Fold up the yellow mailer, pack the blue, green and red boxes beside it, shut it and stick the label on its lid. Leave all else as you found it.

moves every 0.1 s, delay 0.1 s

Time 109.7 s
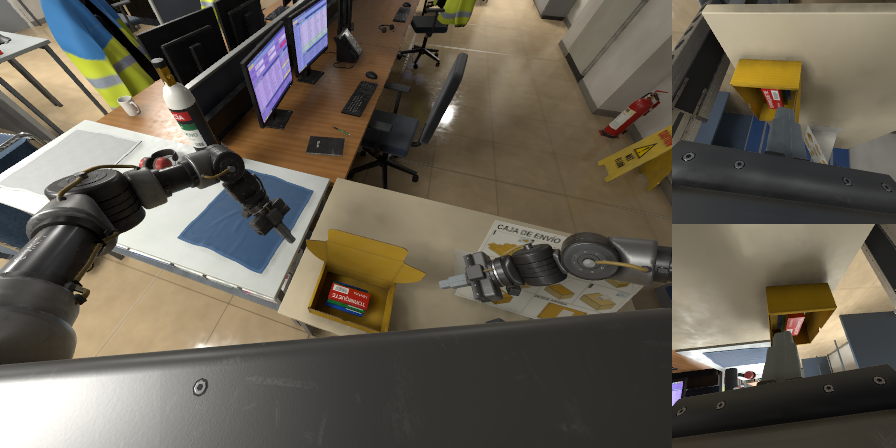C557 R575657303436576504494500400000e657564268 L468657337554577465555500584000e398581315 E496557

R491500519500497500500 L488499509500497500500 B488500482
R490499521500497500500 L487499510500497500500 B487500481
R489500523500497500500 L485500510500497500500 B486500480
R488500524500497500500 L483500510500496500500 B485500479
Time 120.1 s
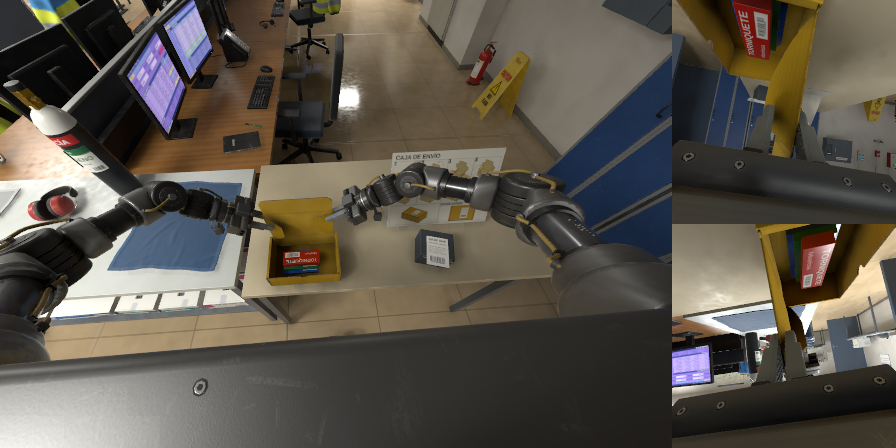C557 R495655357418558496509506401005e598591323 L452656352581557509493494600025e373593290 E496557

R501502490510501501505 L501502489510500501500
R501503485515501502500 L502504484515500501500
R502505480520501502500 L502506480520500501500
R502507478523501502500e521515480 L502508478523500501500
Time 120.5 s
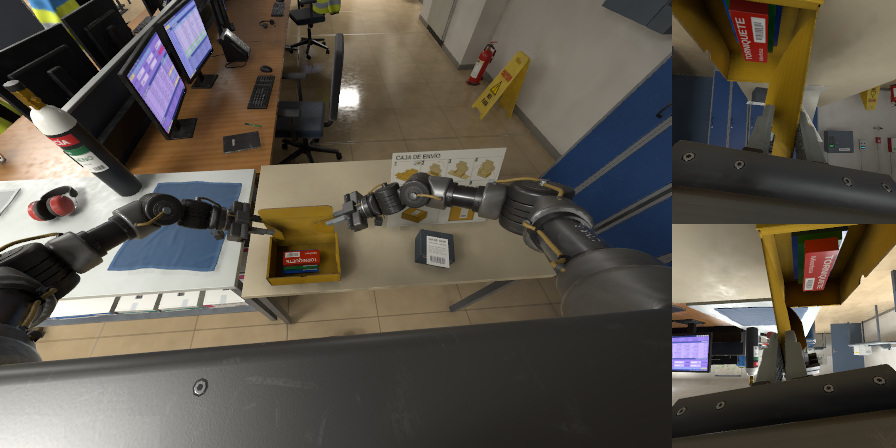C557 R495656352418556507508524403006e604595319 L453657347581556520493476597025e368596281 E496557

R502509479524500502500 L502510478524500502500
R502511479524500503500 L502511479524500502500
R502513480523500503500 L502513480524500502500
R502514480523501503500 L501515480524500501513
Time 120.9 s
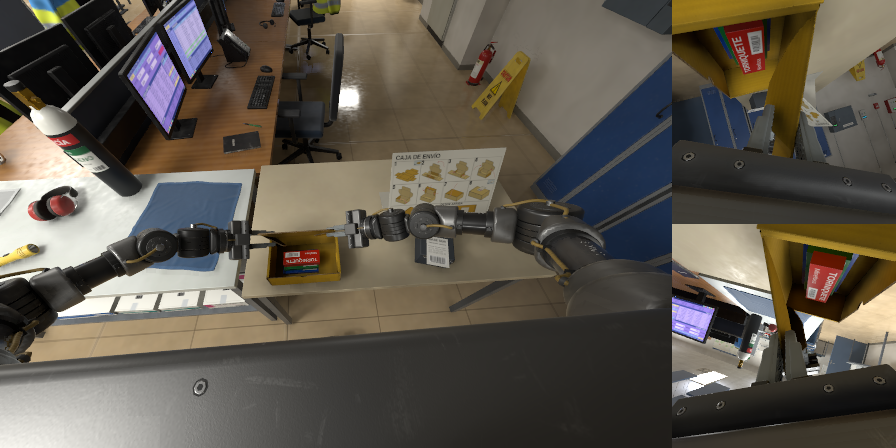C557 R496660344416549524508554416006e610602310 L453661339579549536494446584025e363601267 E496557

R502515482523500503500 L498517481523500501500
R502516484521500503500 L493519481522500502515
R501515486519500502500 L484518485520499502500
R501514489516500502500 L475514488516499501495
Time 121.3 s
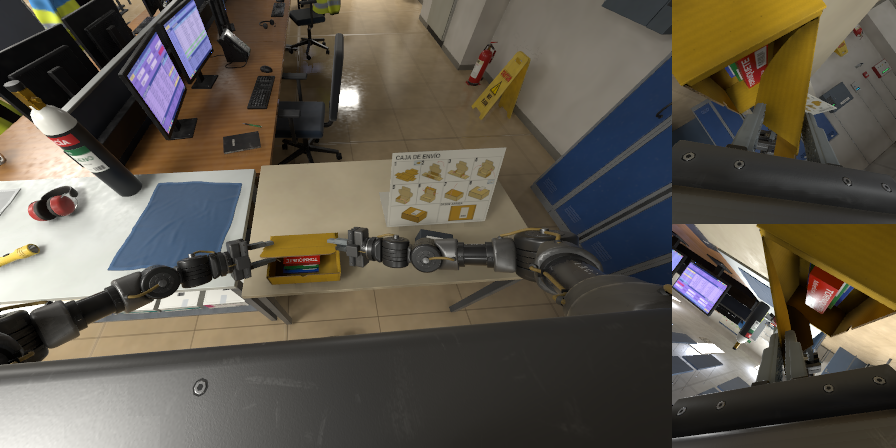C557 R497665338415537537506576436006e611612300 L451668332578538549496424565044e363606256 E496557

R500510493510500501500 L466503494506498501500
L465491498494497502500
L478482497485492504495
R500501500500500500500 L494479492480487507495
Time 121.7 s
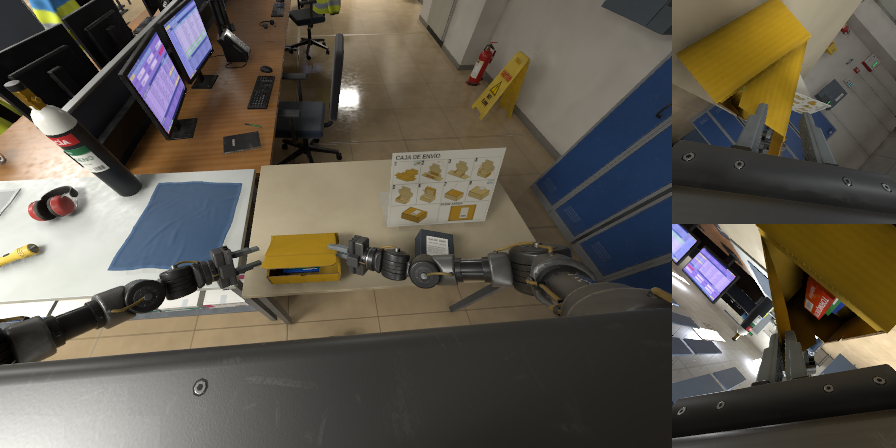C557 R497668336415533540505582443005e611615297 L439667330576539552495423564036e359602252 E496557

L505477487477484509495
L506476486477484510495
R500500500 L506476485476484510495
L507477486477484510495e499484530
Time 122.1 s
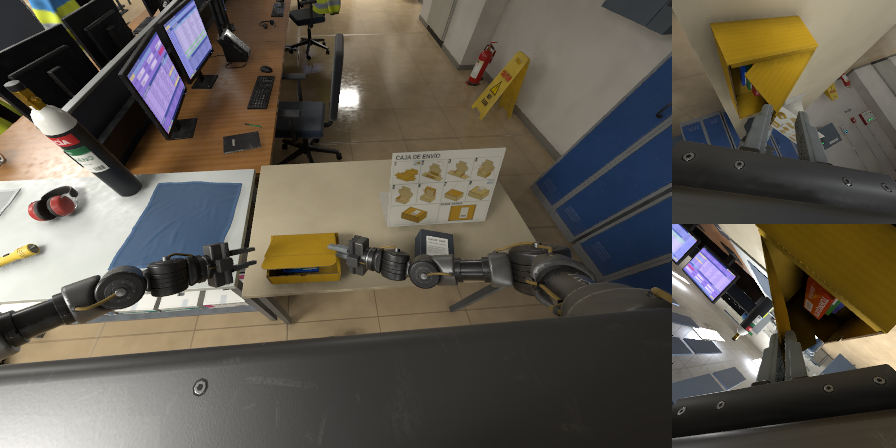C557 R497668336415533540505582443005e611615297 L440658325559563551488445582026e354593252 E496557

L511480487478485511495
L519484489480488512495
L532491494484493514495
L543497499488498516495e563495608
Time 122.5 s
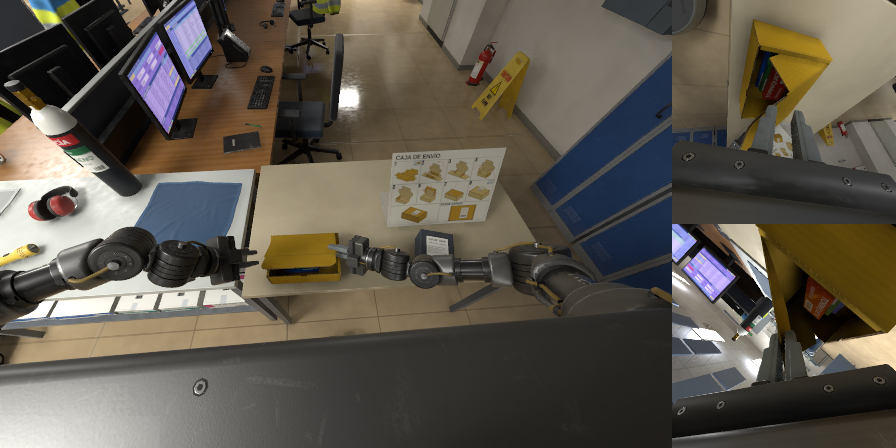C557 R497668336415534540505582443005e611615297 L446651320540582540477467592016e357589267 E496557

L551501503490502517495e585478617
L553501504491503518496e602458612
L553501504491502519497e613445596
L552501502491502519500e617443571
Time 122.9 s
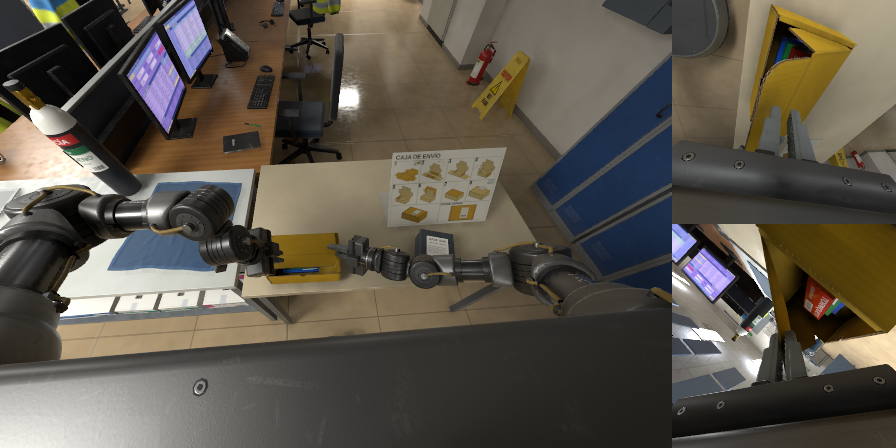C557 R497668335415534540505582443005e611615296 L465651320522593529485474595007e385583307 E496557

L552501502491502518497e615446547
L549500501491502516500e602451527
L533499501494501511500e569468512
L514499500e531486503
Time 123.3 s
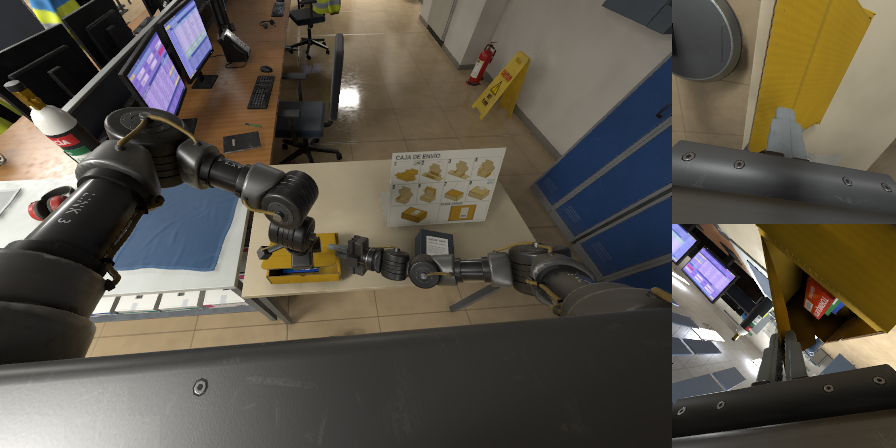C557 R496668336415534540505582443005e610615297 L485651321500598518493482598000e434559329 E496557

hold
hold
hold
hold
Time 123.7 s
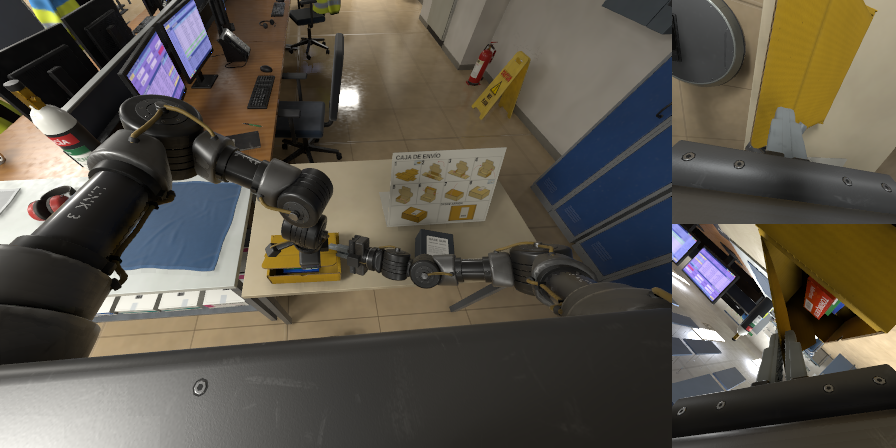C557 R497668336415534540505582443005e611615297 L486651321499599517493483598000e436558329 E496557

L502500500
L502499499
hold
hold
